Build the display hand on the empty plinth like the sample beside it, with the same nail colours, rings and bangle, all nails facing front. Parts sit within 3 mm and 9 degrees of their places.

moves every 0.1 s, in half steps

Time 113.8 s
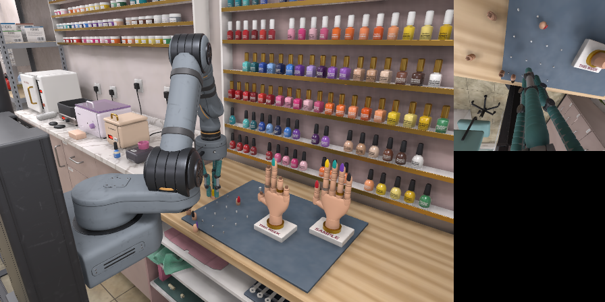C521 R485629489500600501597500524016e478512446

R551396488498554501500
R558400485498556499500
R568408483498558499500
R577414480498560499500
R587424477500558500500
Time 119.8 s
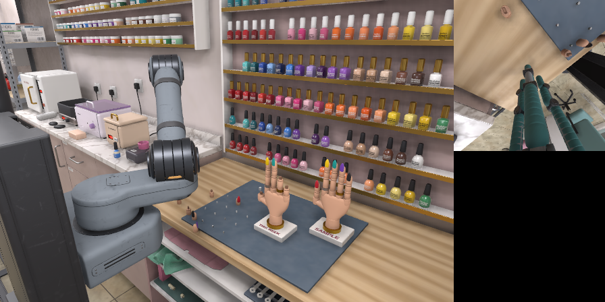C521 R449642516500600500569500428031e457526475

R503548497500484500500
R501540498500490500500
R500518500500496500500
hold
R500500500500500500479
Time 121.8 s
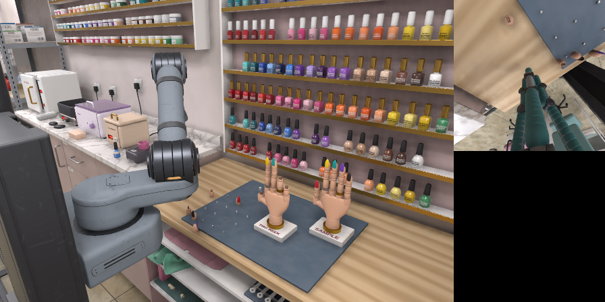C521 R455638513500600501577501436016e460524473

R565418459498482501500
R569412449498478499500
R569412443498476499500
R568416439498474499500
R572418438498472499500
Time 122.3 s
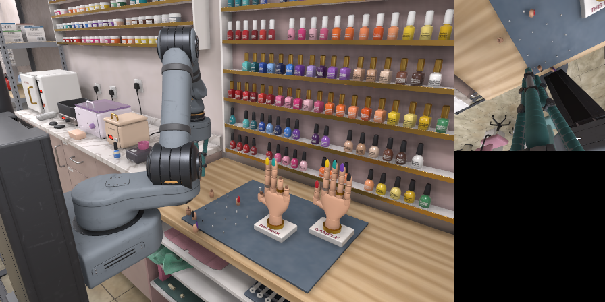C521 R474615498500600501589501455016e471509451

R573420435498470499500
R575424435496470499500
R577426434496470499500
R579430436498468499500
R584432437498468499500
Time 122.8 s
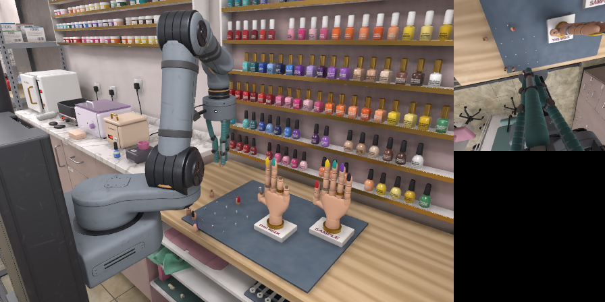C521 R495594481500600501599500483016e476501428

R588436435498468499500
R593444438498468501500
R600452442498470499500
R606462447498472499500
R613480457498474499500
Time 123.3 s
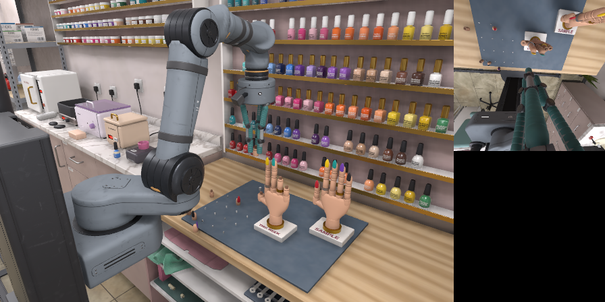C521 R522580465500600501599500511016e483501419

R614502470498476499500
R598536495498480499500
R573560517499484498500
R538562531501486496500
R511550530501490496500
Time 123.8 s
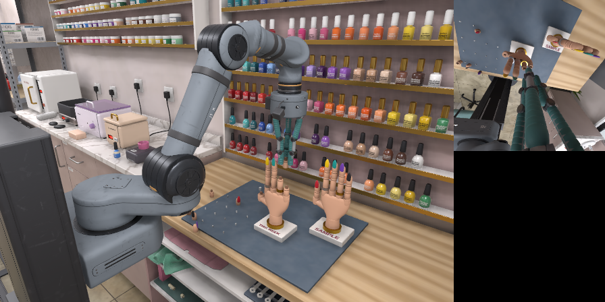C521 R541592466500600500596501527016e498508427

R499528519501496498500
R500510506
hold
hold
R486508496498502501500
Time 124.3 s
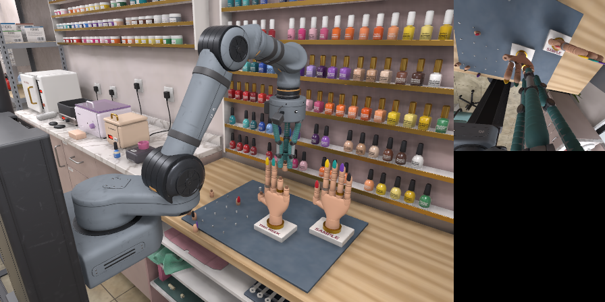C521 R541594468500600500596500528016e498509428

R476516490497506503500e495502491
R483516492
R495514495
R500514500
R501514502
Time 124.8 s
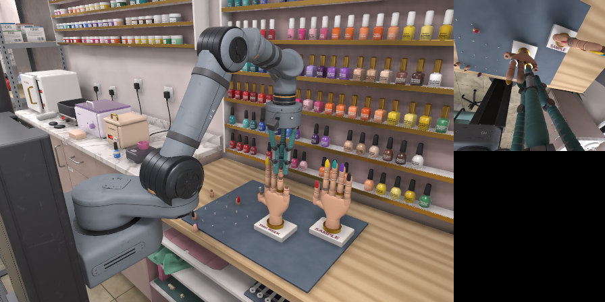C521 R538598466499600499597501526016e498510427

R498516501
R498516499500502500500
R500510500
hold
hold
R500504500500500500510
